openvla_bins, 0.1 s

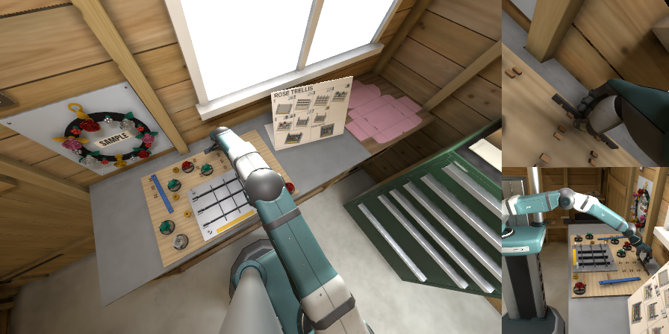R -177 -113 901, 1 45 89, -47 -78 40, 16, tips 15 31 124, 24 63 125, 7 62 125. Base. Head 63 63. Camera 1585, 0 -46 -89

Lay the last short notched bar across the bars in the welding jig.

128 128 128 128 128 128 38 128 130 128 128 126 128 128 126 128 128 128 128 128 128
